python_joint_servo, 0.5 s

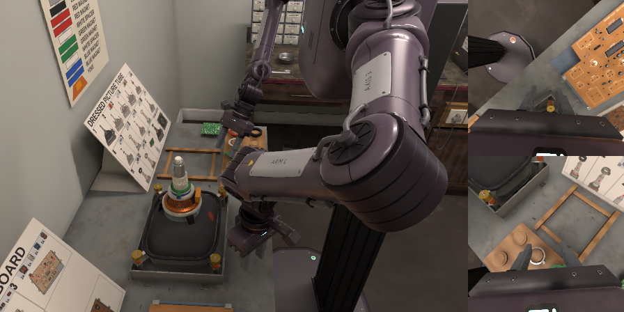R joints 35 71 -106 109 7 -16 -127, 309 -226 83, 39 36 -84, 67 -74 0, 57. L joints 77 74 -126 125 -49 -29 -97, 253 282 160, 0 0 -100, 76 66 0, 38. Torso joints 881. Base. Camera 322 775 834, -3 -79 -61, -100 3 2
right.servo_j([0.606, 1.242, -1.845, 1.901, 0.124, -0.279, -2.212])
right.gripper.move(0.057)
left.servo_j([1.335, 1.289, -2.191, 2.190, -0.854, -0.505, -1.699])
left.gripper.move(0.038)
torso.move(0.881)
base.move(0.000, 0.000, 0.000)

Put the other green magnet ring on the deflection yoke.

right.servo_j([0.443, 1.269, -1.873, 1.838, 0.405, -0.308, -2.093])
left.servo_j([1.335, 1.287, -2.191, 2.188, -0.855, -0.504, -1.698])
